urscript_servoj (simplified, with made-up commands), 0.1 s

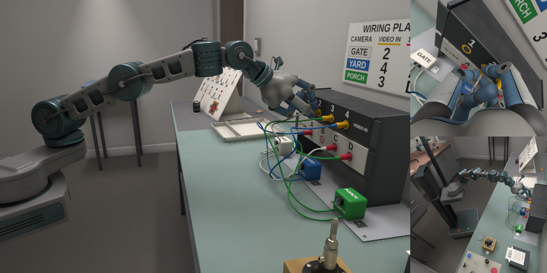R joints -27 76 59 26 -22 43 92, 745 -399 183, 69 -37 -62, -48 -88 0, 2, tips 0 -9 158, 23 0 158, 0 12 157, 24 0 98. Torso joints 531. Base. Camera 63 -824 393, 57 75 -34, 79 -61 -3
servoj([-0.4677, 1.3323, 1.0347, 0.4550, -0.3905, 0.7512, 1.6120])
rq_move(252)
set_thumb([0.000, -0.009, 0.158])
set_index([0.023, 0.000, 0.158])
set_middle([0.000, 0.012, 0.157])
set_ring([0.024, 0.000, 0.098])
set_torso([0.531])
set_base([0.000, 0.000, 0.0000])

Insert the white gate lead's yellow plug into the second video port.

servoj([-0.4350, 1.2896, 1.0462, 0.4428, -0.3747, 0.7398, 1.6081])
rq_move(255)
set_thumb([0.000, -0.008, 0.158])
set_middle([0.000, 0.003, 0.154])
set_base([0.000, 0.000, -0.0007])
